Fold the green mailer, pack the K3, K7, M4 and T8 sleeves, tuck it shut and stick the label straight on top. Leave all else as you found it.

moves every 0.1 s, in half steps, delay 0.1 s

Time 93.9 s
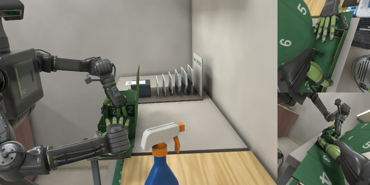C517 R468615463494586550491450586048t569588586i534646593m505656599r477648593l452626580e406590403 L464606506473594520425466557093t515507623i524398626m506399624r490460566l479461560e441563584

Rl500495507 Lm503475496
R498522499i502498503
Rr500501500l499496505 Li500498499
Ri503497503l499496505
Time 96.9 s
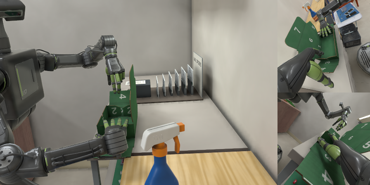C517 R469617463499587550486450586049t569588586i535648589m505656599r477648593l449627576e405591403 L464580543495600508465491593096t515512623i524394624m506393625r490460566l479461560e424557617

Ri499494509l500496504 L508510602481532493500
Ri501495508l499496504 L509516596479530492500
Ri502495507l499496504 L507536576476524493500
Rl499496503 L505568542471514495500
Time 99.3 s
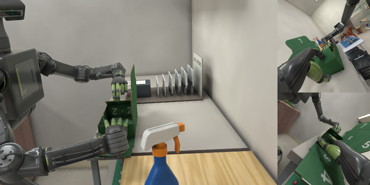C517 R469616463497586551487450585049t569588586i535648591m505656599r477648593l450627577e405591403 L468596531504585447494553584060t515490624i523415625m506415625r490460566l479461560e410579621

Ri502492510l498498501 L499502486494502499500t500490500i500512500m500512500
Rl498498501 L498502487494504499500t500491500i500512500m500512500
Rl498498500 L498502487493504500500t500491500i500512500m500512500
Ri502492509l498498500 L498502487493502500500t500491500i500506500m500505500
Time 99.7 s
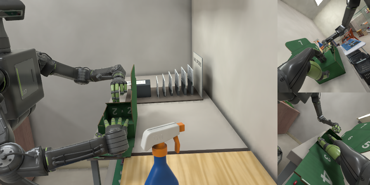C517 R469616463497586551488449585049t569588586i535647592m505656599r477648593l450626578e405591403 L468595528503581442496558581033t515477624i524428626m506430625r490460566l479461560e410581620

Rl498498500 L498504487494502499500t500497500i500506500m500504500
Rl498498500 L498504487496504500500t500497500i500504500m500502500
Ri502494506l499498500 L498504487496504500500t501494498i500505499m500505499r500500499l500500499
R495528497i502495505l499498501 L498502487494502499500t501491498i500504499m500505499r500500497l501500498
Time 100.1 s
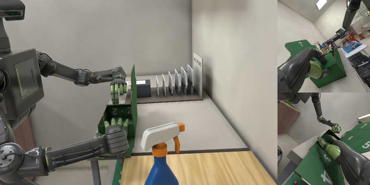C517 R469616463498586550487450585047t569588586i535644595m505656599r477648593l450627577e405591403 L467595526502578438497562578021t515472625i523436626m506436625r490460566l478461560e410584618

R495524497493500508500l499498501 L497502485493502500500t501493498i500502499m500502499l501500497
R495520497l499498501 L498504480502504501500r500500497
R495518497495500509500i501497504l499498501 L497510477518504501500r500499498l500499498
R496514495i501498503l499497501 L498514476532504500500
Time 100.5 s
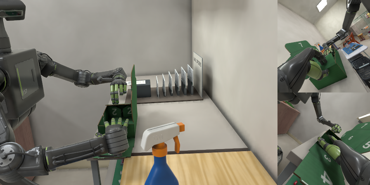C517 R468616464497586550488450586046t569588586i535642597m505656599r477648593l450627577e405591403 L467595525501578437499563578021t514474624i523438624m506439624r490460562l479461557e410585617

R497512494498500508500i501500501 L497516477538504501500
R499510495498500508500i501499501l499498501 L496520479539502500500
Ri501498502l501498503 L495522481539502500500r500500501e535462488
Rl502499504 L496524484538504501500
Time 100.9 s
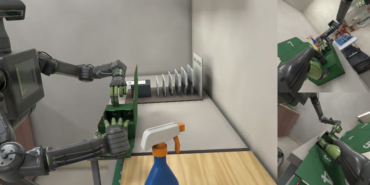C517 R468615463493586551490449585048t569588586i536645594m505656599r477648593l448625578e405591403 L467596524501592461500539592020t514474624i523439624m506439623r490459562l479460556e417577616

Ri499499502 L496526484538504501500l500500501
Ri499499501l502499504 L496530486538502501500
Ri499500500 L494534490538502501500
Ri499501499l501497505 L497528494537500500500
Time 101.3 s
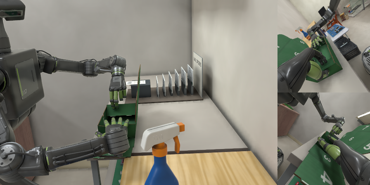C517 R468615463494586551490449585047t569588586i536644595m505656599r477648593l450626579e406590403 L467599523500599487502513599022t514475624i523438624m506438623r490459563l478460557e425569611

Rl501496506 L499524497533500498500i500501500m500503500
Ri498501498l501496506 L500520500526500499500t502489498m500504499l501500499
Rl500495507 L500516504
Ri499500499 L499512509499500502500t502488498i500503500m500503499r500500499
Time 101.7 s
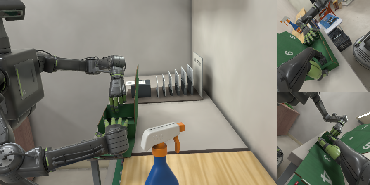C517 R468615463495586551489449585048t569588586i534646594m505656599r477648593l452626579e405590403 L467602524500600508502492600018t514473624i523439624m506440623r490459563l479460556e431565606

Ri500501497l499495507 L499510513486500501500t502488497i499503499m500504499r500500498l500500499
Ri500502496 L499508513474500501500t502489498i499504499m500505499
Ri500502495l499495506 L500506512469500501500t501489497i499505498m499506498r500499498l500499498
Ri500503495 L500504507474500501500i500505498r500499498
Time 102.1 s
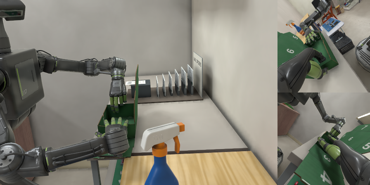C517 R468615463495586551489449585048t569588586i534646594m505656599r477648593l452624582e405590403 L467604526500600495502505600009t515466623i523442624m506442623r490459561l479460555e427568610

Ri500503494l499495506 L501502503486500501500t501495499i500501500m500502499r500500497l500499498
Ri500503494 L500502500t500499500i501498501m501500500r499499497l500499498
Ri500503494 Lt500501501i501497502
Ri500503494l498495506 Lt500502501i501497501m500499501
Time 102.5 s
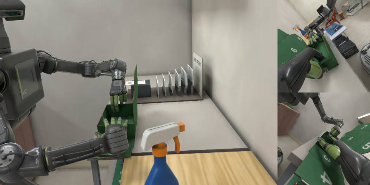C517 R468615463495586551488449585049t569588586i534648591m505656599r477648593l452624582e405591403 L467604526500599486502514599009t515466623i523442624m506442623r490458558l478459552e423571613

Ri500503494 Li500499500m499501500r500500502l501501501
Rl498495505 Lt501490497i499505498m499507497r500501502l501501502
Ri500502495 Lt502481493i498510496m499512494
Ri500502495l498496503 Lt502480493
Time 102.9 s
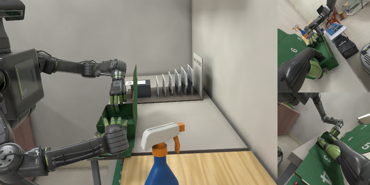C517 R468615463496586551488449585050t569588586i534649588m505656599r477648593l451623583e405590403 L467604526500599486502514599008t515466623i523442624m506443623r490458559l479459554e423571613

Ri500502496l497497502 Lt503481493i499507498m500510495r500500499l500500499
Rl497497501 L500498500488500500500t503481493i499507498m500511495
Rl497498500 L501498503476500502500t503479492i499508498m499512495r500499499e475516520
Ri501501496l497499499 L501500505468498503500t503477491i498509497m499513494
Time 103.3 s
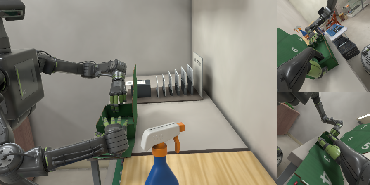C517 R468615463496586551488449585050t569588586i534650588m505656599r477648593l451623583e405590403 L467604526500598481502519598004t515464623i523445624m506445623r490458558l478459553e422572613

Ri501501496l497499499 L501500505467498502500t503475490i498510496m499515492r500499499
Ri501501496l497500498 L501500505467500502500t503475489i498512495m499516491l500499499
Ri500501497l497500498 L501500505468500500500t503474489m497517490
Ri500501497l497500498 L501500503477500500500t503474488i498513494m496518489r500500499
